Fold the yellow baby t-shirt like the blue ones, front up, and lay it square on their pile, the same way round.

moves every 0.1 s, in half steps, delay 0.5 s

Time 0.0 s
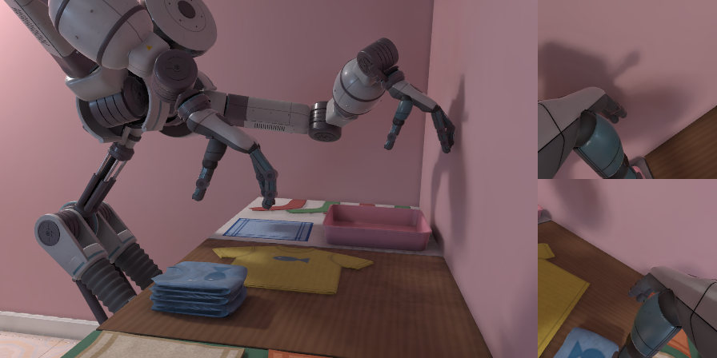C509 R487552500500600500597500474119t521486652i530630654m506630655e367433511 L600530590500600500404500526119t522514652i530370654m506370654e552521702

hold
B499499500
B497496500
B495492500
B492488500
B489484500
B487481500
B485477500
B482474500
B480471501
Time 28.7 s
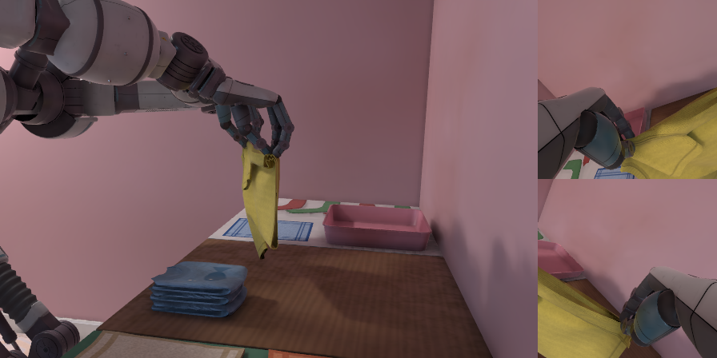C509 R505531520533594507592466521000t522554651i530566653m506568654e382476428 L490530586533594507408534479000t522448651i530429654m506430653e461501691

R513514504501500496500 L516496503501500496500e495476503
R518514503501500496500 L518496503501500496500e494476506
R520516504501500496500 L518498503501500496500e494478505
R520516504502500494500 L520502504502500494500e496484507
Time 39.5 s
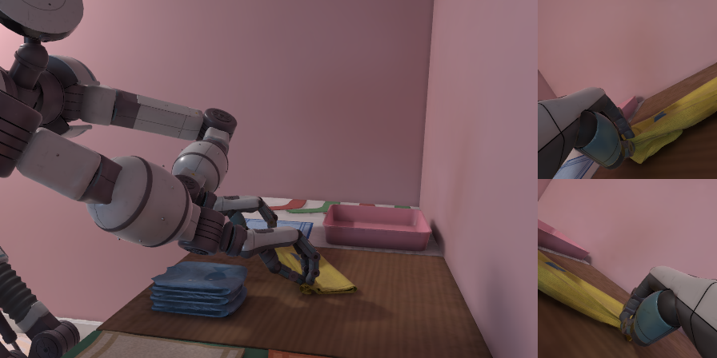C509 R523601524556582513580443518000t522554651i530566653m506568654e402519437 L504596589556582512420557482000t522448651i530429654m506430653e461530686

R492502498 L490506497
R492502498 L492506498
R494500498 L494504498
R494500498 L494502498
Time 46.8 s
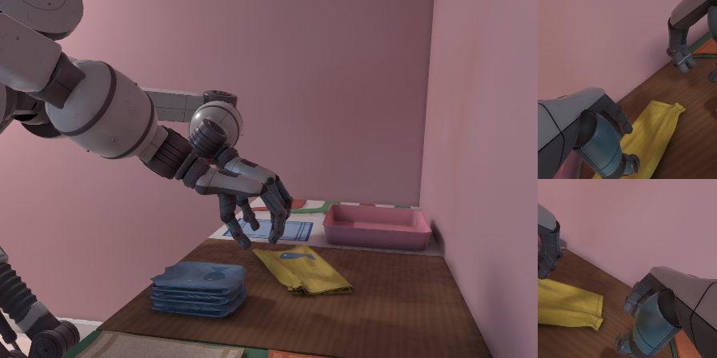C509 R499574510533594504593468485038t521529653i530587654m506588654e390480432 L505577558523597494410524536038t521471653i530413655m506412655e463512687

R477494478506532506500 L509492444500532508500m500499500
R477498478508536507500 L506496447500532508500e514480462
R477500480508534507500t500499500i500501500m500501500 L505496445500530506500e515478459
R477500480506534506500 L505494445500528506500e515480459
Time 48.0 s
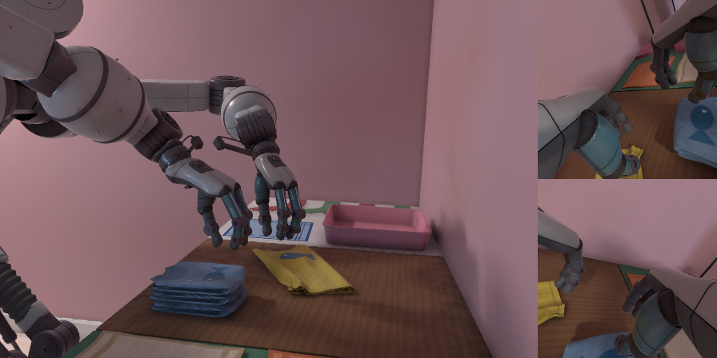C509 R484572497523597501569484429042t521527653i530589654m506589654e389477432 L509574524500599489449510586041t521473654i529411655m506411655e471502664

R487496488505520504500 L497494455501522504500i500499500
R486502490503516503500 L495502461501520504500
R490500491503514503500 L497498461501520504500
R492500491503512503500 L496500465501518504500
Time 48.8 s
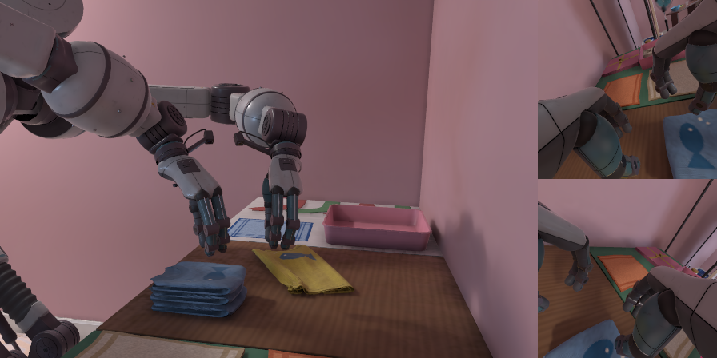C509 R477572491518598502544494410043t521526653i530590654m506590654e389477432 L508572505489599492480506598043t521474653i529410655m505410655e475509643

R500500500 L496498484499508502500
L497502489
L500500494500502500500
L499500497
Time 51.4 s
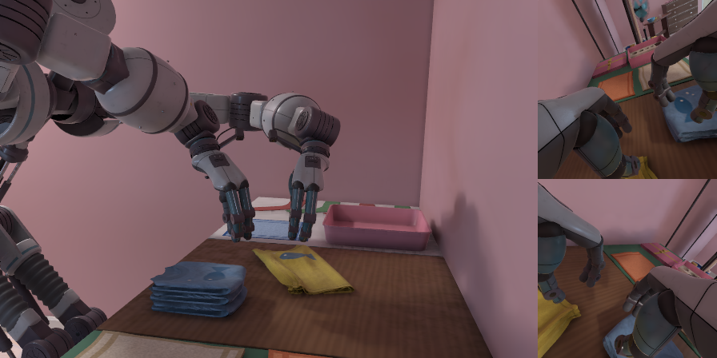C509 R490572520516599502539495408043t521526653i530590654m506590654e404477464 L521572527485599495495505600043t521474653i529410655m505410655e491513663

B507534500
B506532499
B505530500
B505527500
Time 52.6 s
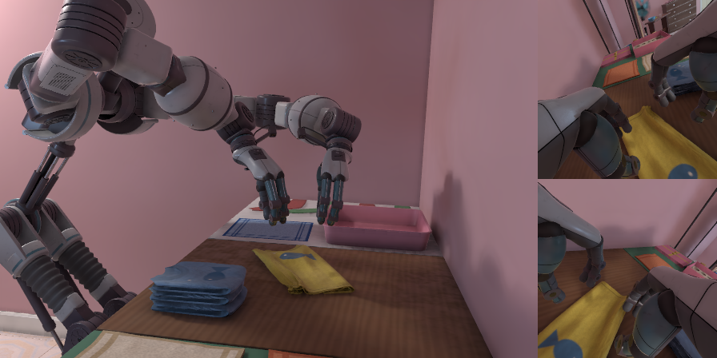C509 R508572557516599502539495408043t521526653i530590654m506590654e422477500 L539572564485599494494505600043t521474653i529410655m505410655e508513699

hold
hold
hold
R500502500 L500502500
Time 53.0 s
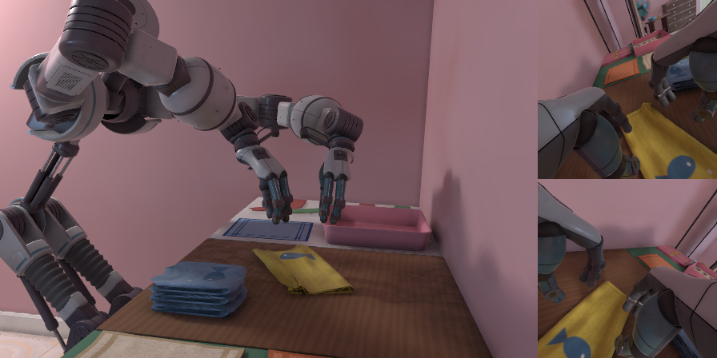C509 R509572560516599502539495408043t521526653i530590654m506590654e422477502 L540572567485599494495505600043t521474653i529410655m505410655e509513701

R500506500 L500504500
R502510501 L500510500
R502514501 L500514500
R503518499 L500518500
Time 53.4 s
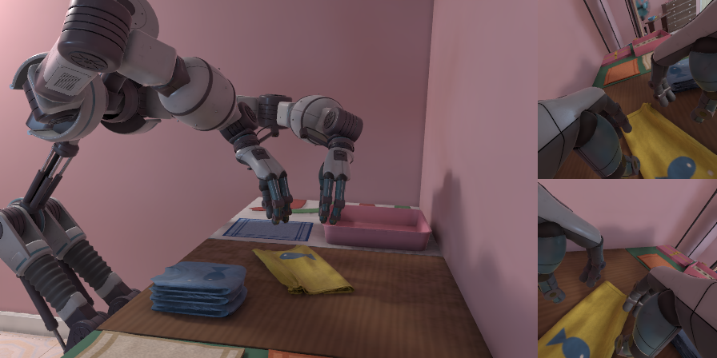C509 R509572559516599502539496408043t521526653i530590654m506590654e422477501 L540572566485599495495505600043t521474653i529410655m505410655e508513700

R504522499 L499520502
R504524499 L499524502
R502528501 L499528502
R502530501 L500530500
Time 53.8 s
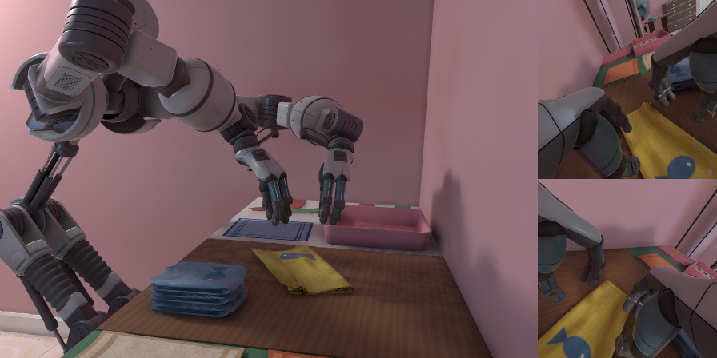C509 R509574559516599502539496408043t521526653i530590654m506590654e423478502 L540573566485599495495505600043t521474653i529410655m505410655e508514700

R504532501 L500530500
R504532501500498500500 L500530500e499510497
R502532501 L500532500e499510497
R503532499 L500534500e499514497
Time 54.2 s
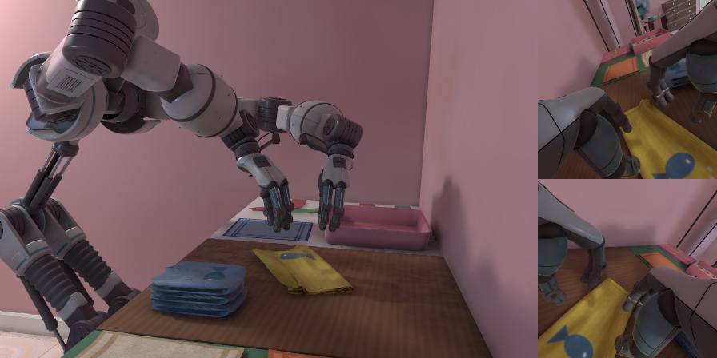C509 R510578559516599502539496408043t521526653i530590654m506590654e425480502 L540578567485599495495505600043t521474653i529410655m505410655e508517701

R503536499 L499534502
R502534501 L502532501500498500500
R500532500 L502530501
R500530500 L500530500
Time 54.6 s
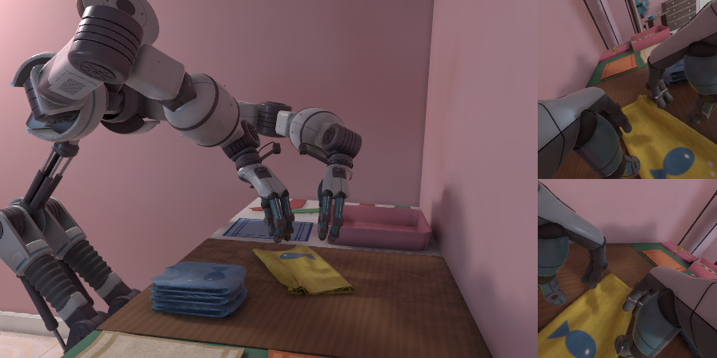C509 R511585560516599502539496408043t521526653i530590654m506590654e427483503 L540584567485599495495505600043t521474653i529410655m505410655e508520700

R500528500 L498528499
R500524500 L498526499
R500524500 L500522500
R500520500 L502518501
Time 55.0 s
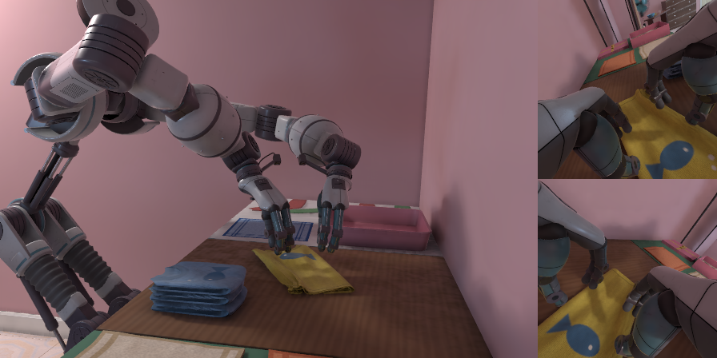C509 R511592560516599502539495408043t521526653i530590654m506590654e430487504 L540592567485599494494505600043t521474653i529410655m505410655e507524700

R500516500 L502516501e499502496
R500510500 L500512500
R498508499
L497504501
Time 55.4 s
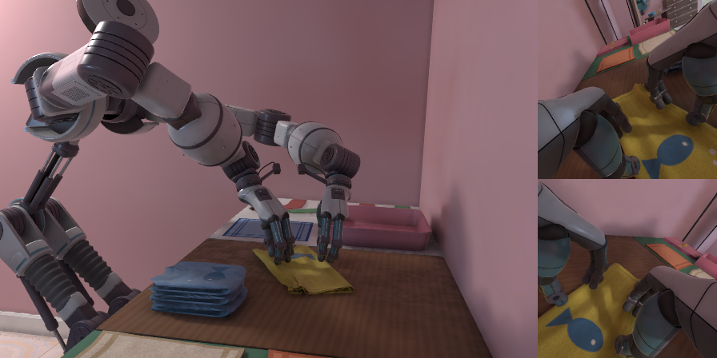C509 R511598559516599502540496408043t521526653i530590654m506590654e431490505 L540597567485599495494505600043t521474653i529410655m505410655e507528699

hold
hold
hold
R500502500 L500504500
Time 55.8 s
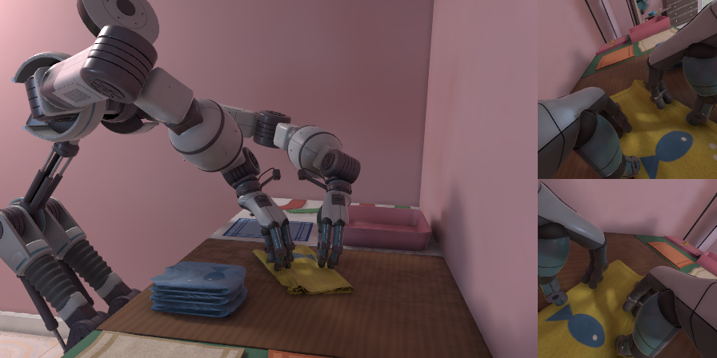C509 R511601560516599502540495408043t521526653i530590654m506590654e432491505 L540600567485599494494505600043t521474653i529410655m505410655e507528699

R500504500
R500506500 L500506500
R500506500 Lt500501500
R500506500 L500504500
Re501508498 Lm500499500
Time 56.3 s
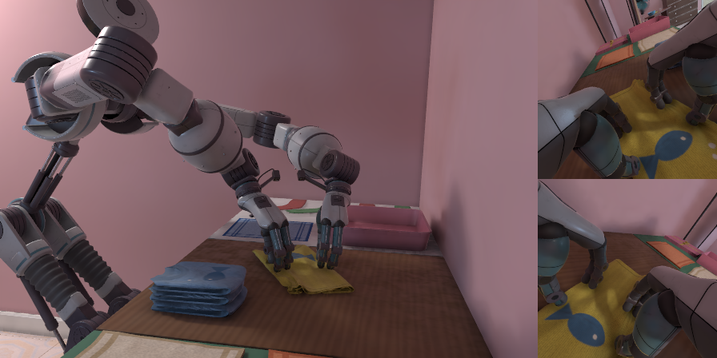C509 R511601559516599502540495408043t521526653i530590654m506590654e432491505 L540600567485599494494505600043t521474653i529410655m505410655e507528699

Rt500499501
Rt500498501
hold
hold
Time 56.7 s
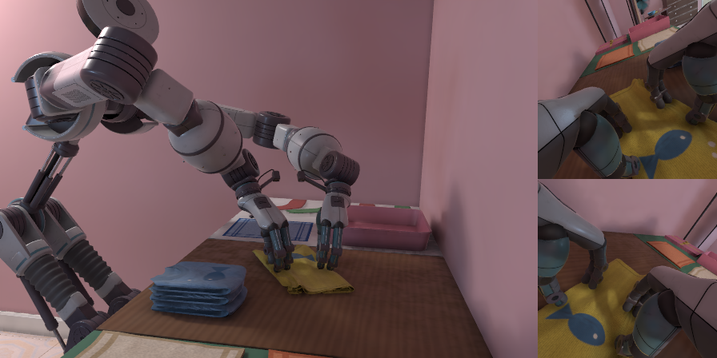C509 R511602560516599502540496408043t521527653i530590654m506590654e432491505 L540601567485599494494505600043t521474653i529410655m505410655e507529699

R500506500498500499500 L500506500t500502500m501500500
Rm499500500 L502506501497500501500
R500506500498500499500 L502506501
hold
Rt500497500
R500508500t500499500i500499500m501498500 Lt500500501i500501500m500501500
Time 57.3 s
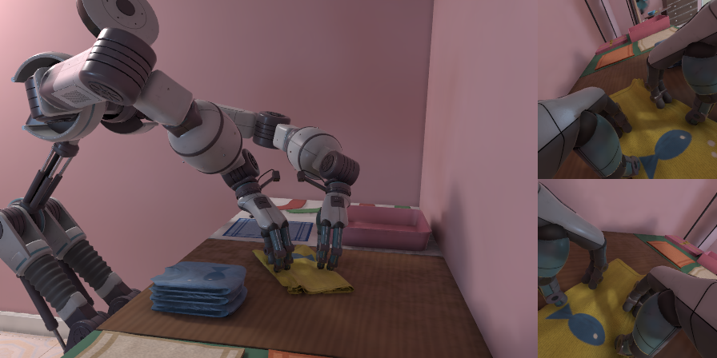C509 R511601559516599502540496408043t521527654i530590654m506590654e432492505 L540601567485599495494505600044t521474653i529410655m505410655e507529699

Rt500503499m501499500 Lt500498500i500503500
Rt500507499i499497500m501499500 Lt500494499i500506499m499503499
Rt501510498i499495499m500498499 L500508500498500499500t500489498i500508498m499504499
Rt501511498i500494499m500497499 Lt500489498i500507498m500505499
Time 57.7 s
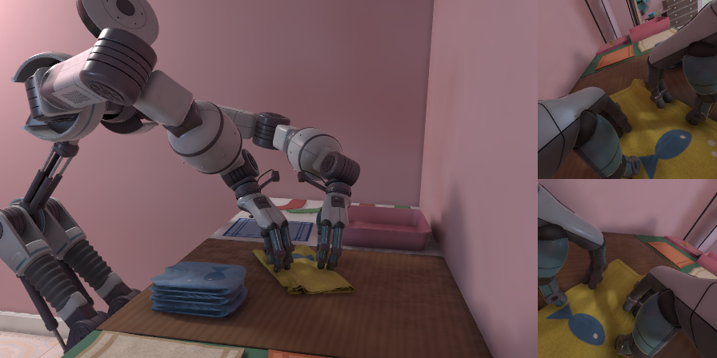C509 R511601559517599502540495408043t521526653i530590654m505590654e432492505 L540601567484599494494505600044t522474653i529410655m506410655e506530699

Rt501513497i500492498m500495499 Lt500490498i500506499
Rt500509498 L501504498t500495499m500503500
Rt500509498i500494499m500496499 Lt500495500i500503500m500503500
Rt500504500m500497500 Lt500498500
Rt500504500i500497500m500496500 Lt500496500i500503500m500504500
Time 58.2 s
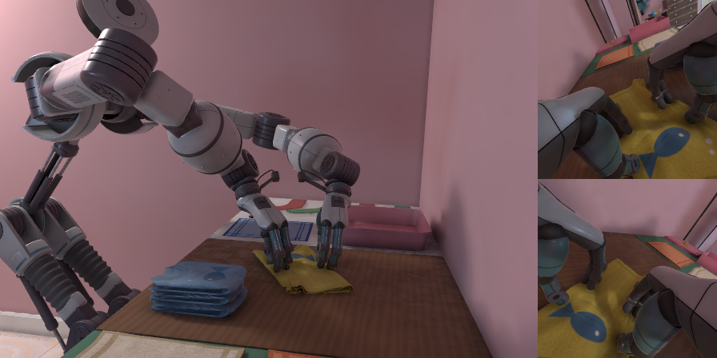C509 R511602560517599502540495408033t522533652i529586654m506588654e432492505 L540601567485599494494506600032t522467652i529417653m506413654e506530699

Ri500498500 Lt500498500
Rt500503500i500497500m500496500 Lt500497500i500503500m500503500
Rt500501500i500498500 Lt499499500m500502500
Rt500502500i500497500m500497500 Lt500497500i500503500m500503500
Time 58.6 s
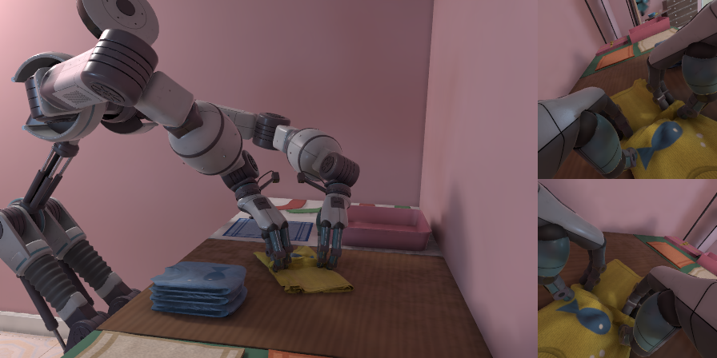C509 R511602559517599501540494408016t523545650i530579652m506584653e432492505 L540602567485599493494506600020t522460651i529422653m506417653e506530699

hold
Rt500504499i500497500m500497500 L502504501t500494499i500505499m500504500
R502504501
Rt500508497i500494498m500495499 Lt500493498i500505499m500504500
Rt500508498
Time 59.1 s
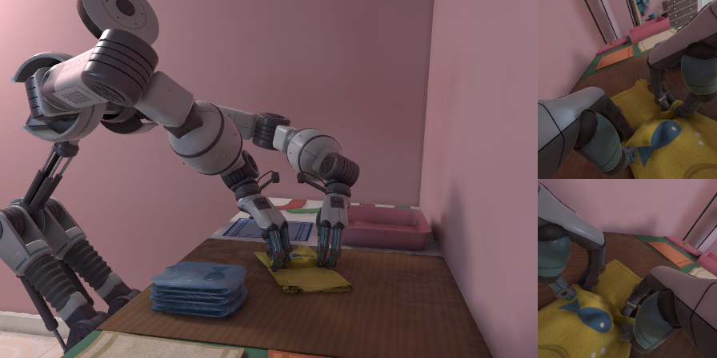C509 R511602560517599501540494408009t523547650i530575652m506579653e432492505 L540602567485599493494506600013t523457651i529425653m506421653e506530699

Rt500510497i500493498m500496499 Lt500493498i500505499m500503499
Rt501512496i500492498m500496499 Lt500493498i500506498m500503499
Rt501513495i500491497m500495499 Lt500490497i500508498m500504499
Rt501513495i499490497 Lt501488496i500510497m500504499
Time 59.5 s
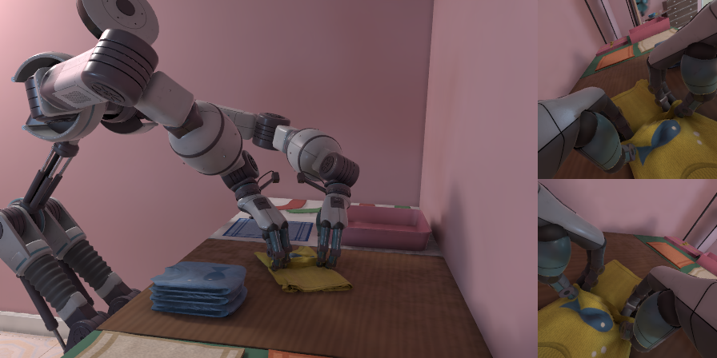C509 R511602560517599501540494408004t523550650i530573652m506576652e433492505 L540602567485599493494506600005t523452651i529429653m506425653e506530699

Rt501514495m500495499 Lt501486495i500511496m500504499
Rm500495499 Lt501485495i500512496m500505499
Rt501515495i500489497m500494499
Ri500489496 Lt501484494i499513495
Ri500488496 Lt501483494i499514495m500505498
Rt501516494m500493498
Ri500488496
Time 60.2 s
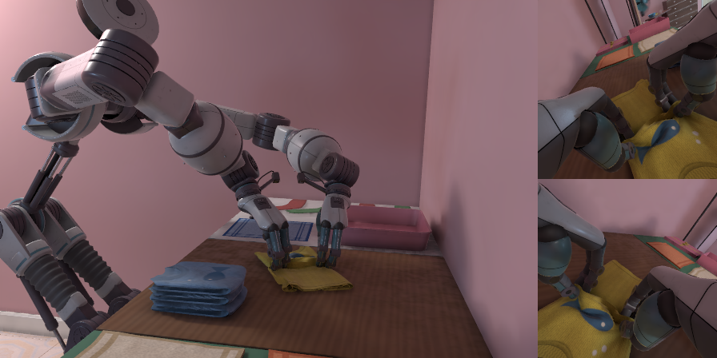C509 R511602560517599501540494408002t523550650i529573653m506574653e433492505 L540602567485599493494506600001t523451651i530429654m506429653e506530699

Rt501517494 Lt501482493m501505498
Ri500487496 Li500515494
L501506498
Ri499486495m501493498
Rt501518493
hold
Ri500486495
Rm500493497
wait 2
R500506500500498500500 L502502501
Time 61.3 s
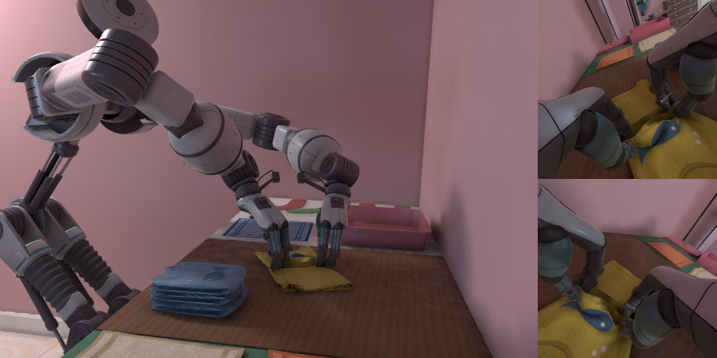C509 R511602560517599501540494408001t524550651i530572654m505572653e433492505 L540602567485599493494506600001t523451651i530429654m506431653e506530699

R500504500 L500500500500498500500
R500500500499498502500 L500498500
R500496500 L502492501
R499490502 L502488501
R499486502 L502484501500502500500
R499482502 L499482502m500504499
R499480504 L499478504
R498476506 L498476506
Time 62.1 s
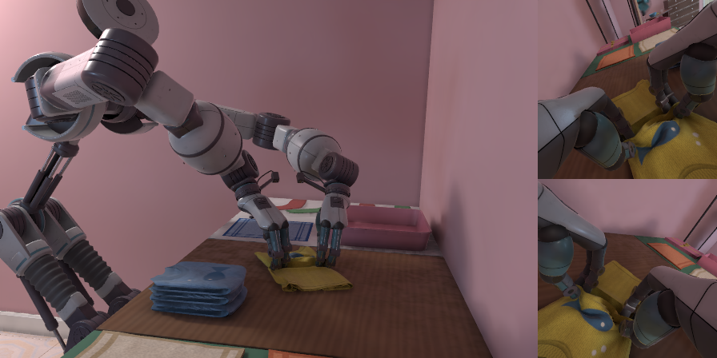C509 R511602560516599501541494409001t524550652i530572654m505572653e433492505 L540601567485599493493506600000t523451651i530429654m506431653e506530700

R498474506 L498474506t501482493e504480508
R498474508 L500474508
R496472511 L499472510
R496470513 L498472512i499516495
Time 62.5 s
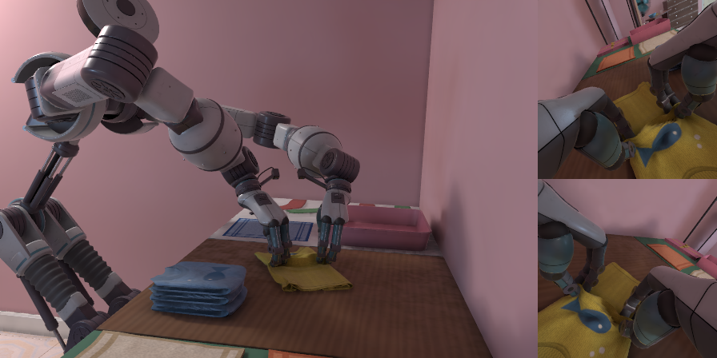C509 R511599560516599501541494409001t524550652i530572654m505571653e432490505 L540598567485599493494506600000t523450651i530429654m506433652e507528701

R498468514 L498470514
R496470513 L499468516t501482493i499516494
R495468515 L498466514t501481493i499516494m500504499
R496466513 L498466514e502476515
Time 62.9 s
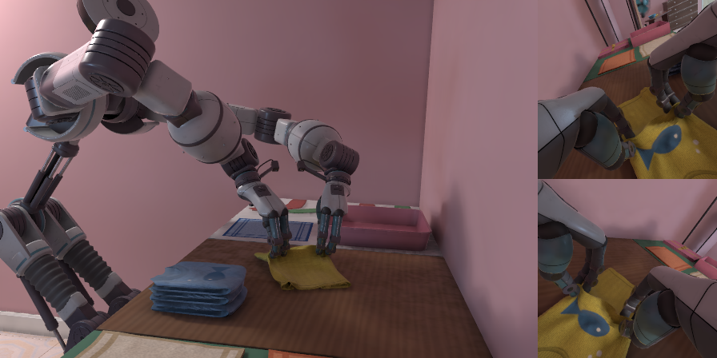C509 R510593562516599501541494409001t524550652i530572654m505571653e431487505 L540592569485599493494506600000t523450651i530429654m506433652e507524703

R496466511e496488501 L498466512e502472513
R497466510 L498464512t502480492i500517493
R497466510 L497466510
R499462510 L499462510m500504498
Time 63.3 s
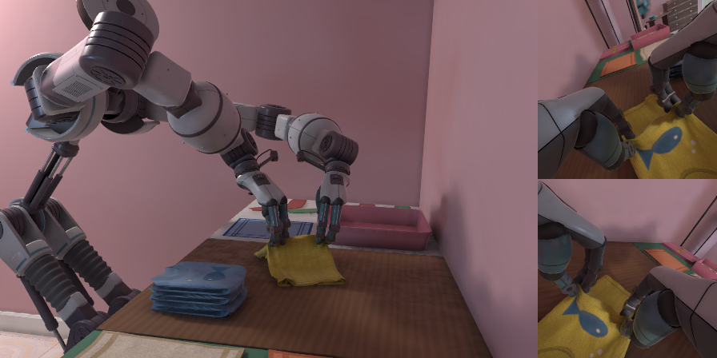C509 R510587564516599501541494409001t524550652i530572654m505571653e431483506 L539586572485599493494506600000t523450651i530430655m506434652e508521707

R496464511 L496464511502498501500
R497464510 L499464510
R498462506500498500500 L500464508
R499466504 L498464506e499478510
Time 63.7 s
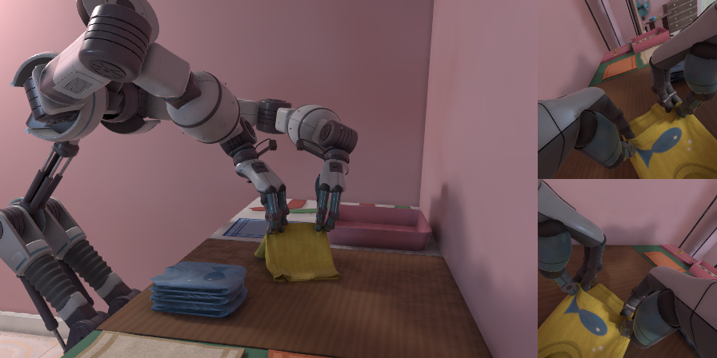C509 R509579567516599501541494409001t524550652i530572654m505571653e430479506 L539579574485599493494506600000t523450652i530430655m506434653e508516710

R501466503 L499464504499498502500e500476508
R499466502500498500500 L499466502
R500468500 L499470502500498500500
R501468498500498500500 L500470500
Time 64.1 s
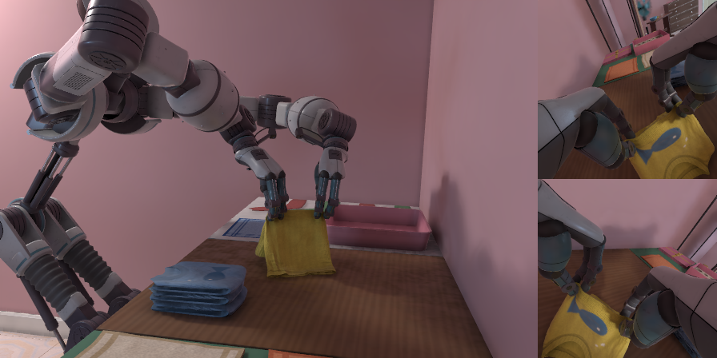C509 R508571569516599501541494409001t524550652i530572654m505571653e428475506 L538571576485599494493505600000t523450652i531430655m505435652e508512712

R501470498 L500468500
R501474496500498500500e487494494 L500472500500498500500
R501474496500498500500e487496494 L501474498
R500476494500498500500 L501478496500498500500
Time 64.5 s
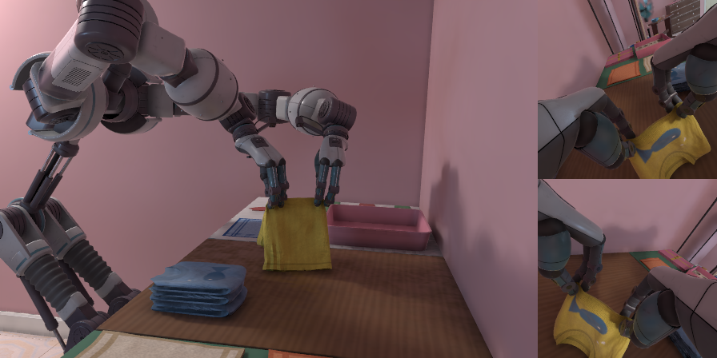C509 R508564569516599501542494410001t524550652i530572654m505571653e426471506 L538564577484599493492506599000t523450652i531430655m505435652e508508714

R501478496500498500500 L501478496
R501482496 L501480498500498500500e501484498
R501484496500498500500 L501484498e501484498
R501486496 L501488498e499486497
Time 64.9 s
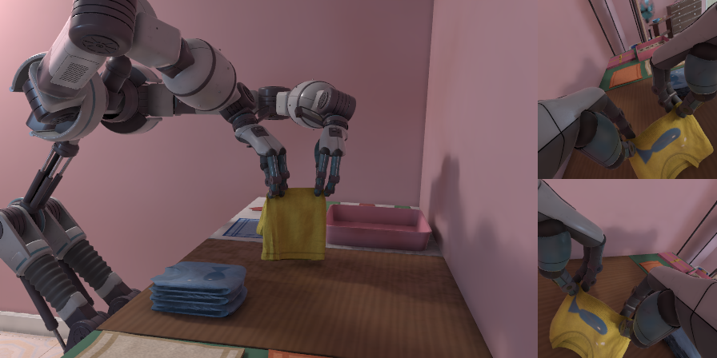C509 R509558569516599501543494410001t524550652i530572654m505571653e424469505 L538557577485599493490506599000t523450652i531430655m505435652e508505714

R501488496 L501488496e499492497
R501492498 L501490498
R499500497 L498502499
L501494498500498500500
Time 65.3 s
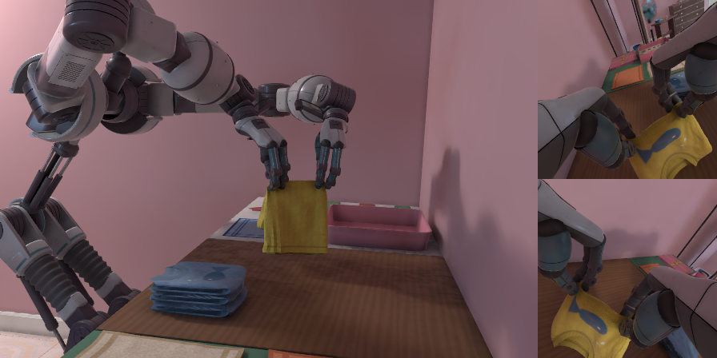C509 R509554568516599502544494411001t524550652i530572654m505571653e421468504 L538553577485599493489506599000t523450652i531430655m505435652e508502713

L500498500
L499500502500500500500
hold
hold
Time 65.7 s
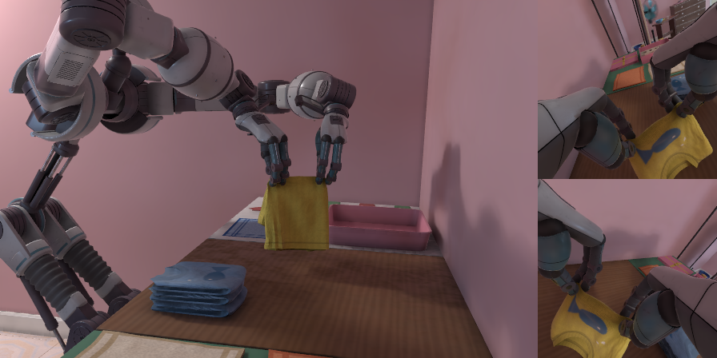C509 R509552567516599502545494411001t524550652i530572654m505571653e420467504 L538551576485599493489506599000t523450652i531430655m505435652e508501713

hold
hold
hold
hold
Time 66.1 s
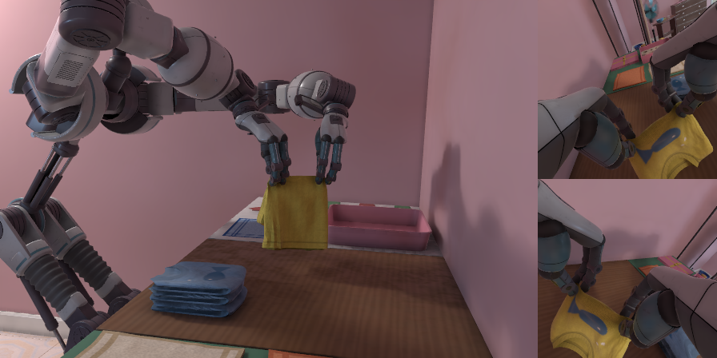C509 R509552567516599502545494411001t524550652i530572654m505571653e420467504 L538551576485599492488506599000t523450652i531430655m505435652e508501713

hold
hold
hold
R498496499500498500500 L499498497
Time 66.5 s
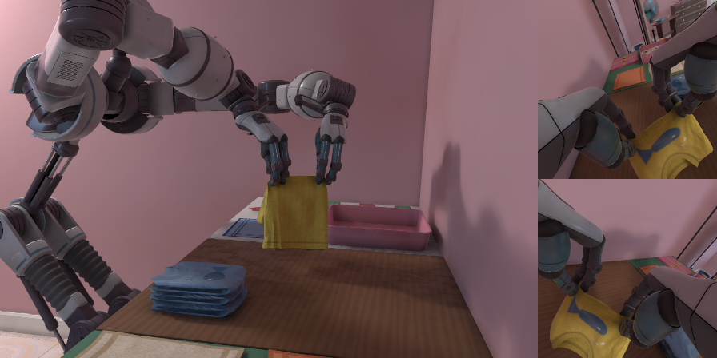C509 R509552567516599502545494411001t524550652i530572654m505571653e420467504 L538551576485599492488506599000t523450652i531430655m505435652e508501713

R497492497 L497494497500498500500
R494492494500498500500 L493494496
R491496489500496500500 L490494493500496500500
R488496486500496500500 L486496490500496500500
R484496483500494500500 L483494486500496500500
R484494478500494500500 L479496485500494500500
R482494476500494500500 L476494482500492500500
R479494475500492500500 L472492481501492498500
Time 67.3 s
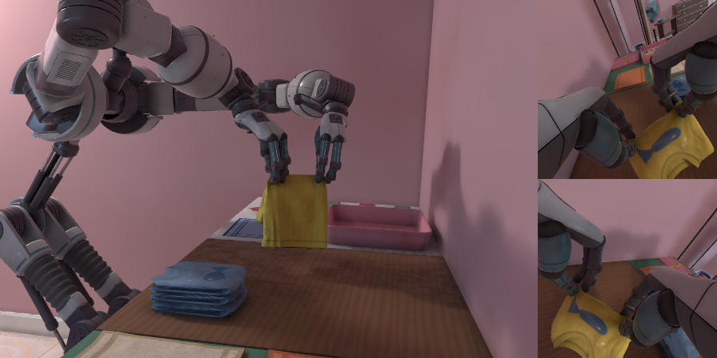C509 R508550566516599502546494411001t524550652i530572654m505571653e418467503 L537550575485599492487506599000t523450652i531430655m505435652e508500713

R475494471500490500500 L471492478500492500500
R473492466500490500500 L469492478500490500500e498474493
R471492466500490500500 L467492477500490500500e497468489
R469494463500490500500 L465490477500490500500
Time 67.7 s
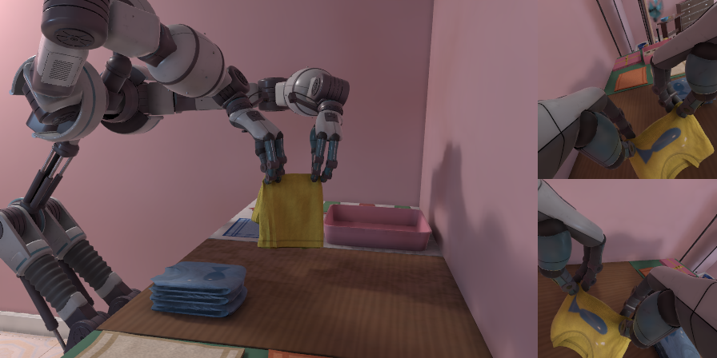C509 R505550562516599502550494413001t524550652i530572654m505571653e411467499 L534549573485599492483506598000t523450652i531430655m505435652e508498712

R471490464501488498500 L464486474498488499500
R466496460502486501500 L460496475500486500500
R467492458500486500500 L458492472500486500500
R465494458500486500500 L454492471500486500500
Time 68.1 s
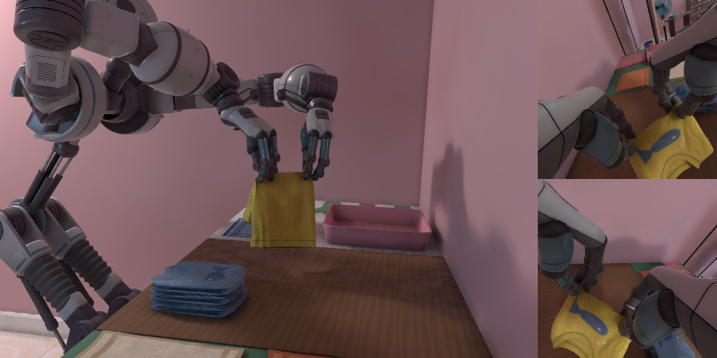C509 R500548556516599503556494417001t524550652i530572654m505571653e399471493 L528548568486599491476506597000t523450652i531430655m505435652e508493710

R463494457500484500500i499486495 L454492471500484500500e492458472
R464494455500484500500 L454494471500484500500e490456470
R462496455500484500500t500519493 L450494472501484498500
R462496455500482500500m501494498 L450494472501482498500
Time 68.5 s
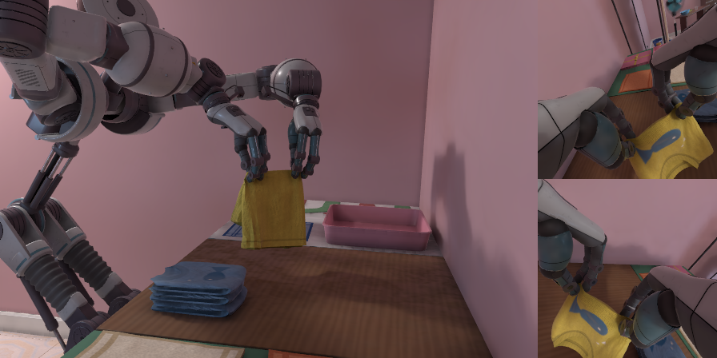C509 R493547548516599505563494422001t524550652i530572654m505571653e383476487 L520546563487599489468506594000t523450652i531430655m505435652e507486707

R462496455501480498500 L448494471500480500500
R464496455501480498500t500520492i500485494 L448492471500480500500
R462496455500480500500m500493497 L448494471500480500500
R462496455500480500500 L446496471500480500500e486470452
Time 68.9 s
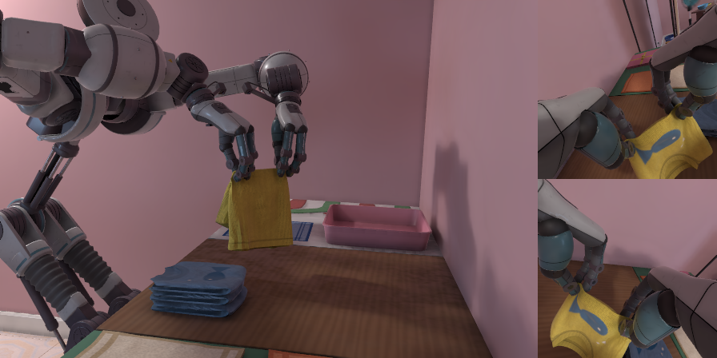C509 R486545539515599507571494430001t524550652i530572654m505571653e365486483 L510544556488599488457506590000t522450652i531430655m505435652e505478701

R461498457502480501500 L446496471500480500500
R463498457500480500500 L444496472502480501500
R462498459500480500500 L446498473502480501500
R462498459500482500500e444550518 L445498475501480498500
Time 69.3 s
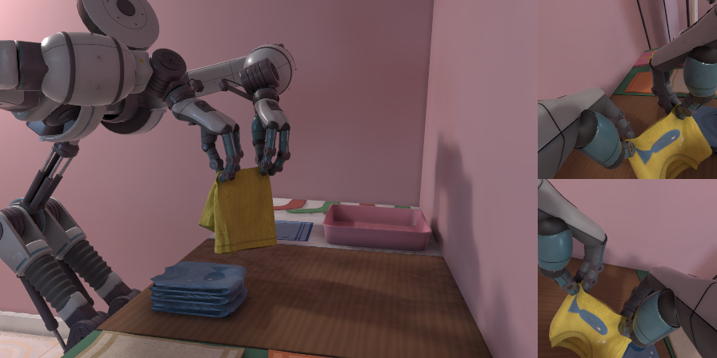C509 R478545530514599509580494441001t525550652i530572654m506571654e346500482 L499543550490599486445506583000t522450652i531430655m505435652e503472693

R464500462500482500500 L445500475501482498500
R463500463500482500500 L445500475500482500500e479482445
R464500466500482500500 L447500475500482500500e476482442
R464502466500482500500 L449500476500482500500e475482444
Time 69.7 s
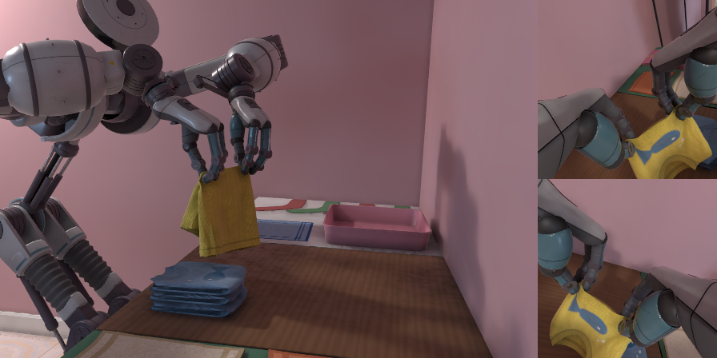C509 R470544521513599511588494454000t525550652i530572654m505570653e332513485 L488542544492599485433506574000t522450652i531430655m505435652e500467682

R466504468500484500500 L448504478500484500500e477492445
R467504471500484500500 L450506478500486500500e485512447
R467504473500484500500 L452504479503486499500e493536448
R470504474499486502500 L456502480503486499500e496544451
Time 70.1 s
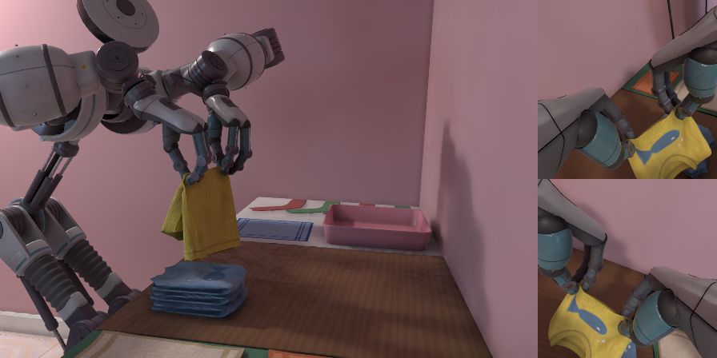C509 R462544513511599513594494466000t525550652i530572654m505570653e322523489 L477542539494599484424506564000t522450651i531430655m505435652e496463671

R472506477501486503500 L457506483500486500500e496548453
R474504477502488501500 L459506483500486500500e497554455
R475504480500488500500 L461506484500488500500e493552454
R476504482500488500500 L465504485500490500500e488532459
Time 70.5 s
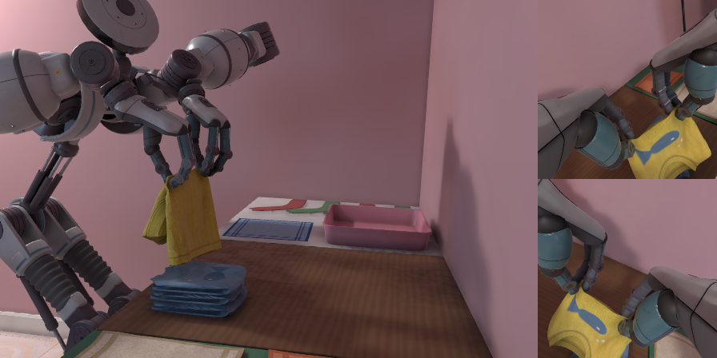C509 R454545506510599514597493478000t525550652i530572654m505570653e315530493 L466543534496599483417506555000t521450651i531430655m505435652e493466660

R478504485500490500500 L468504488500490500500
R481504488500492500500 L471504491500492500500
R483504488499492502500 L475504492501492498500
R486502490499494502500 L481502492501494498500
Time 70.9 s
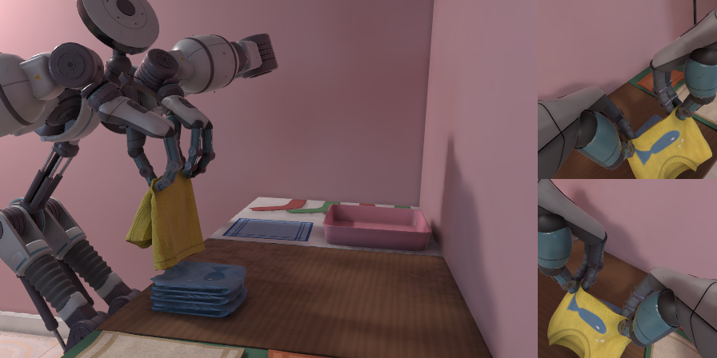C509 R448546502508599515599494487000t525550652i530572654m505570653e311534495 L457543530498599484411506546000t521450651i531430655m505435652e492476650

R490502493500496500500 L483502493500496500500
R493502496500496500500 L491502495
R497502497 L494502498500498500500
hold
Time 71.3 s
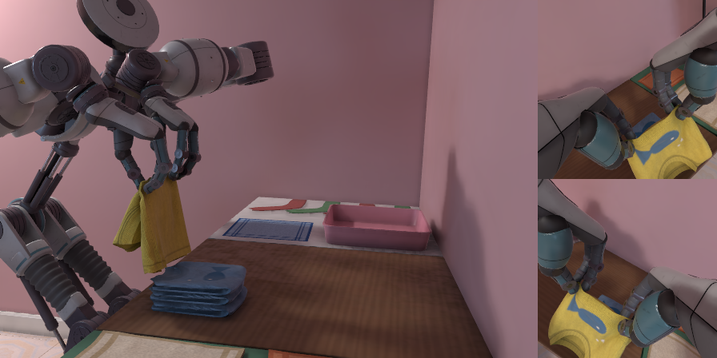C509 R444547498507599516600494494000t525550652i530572654m505570653e309537497 L451544528499599483409506540000t521450651i531430655m505435652e489478644

R500500500 L498500499
hold
hold
hold
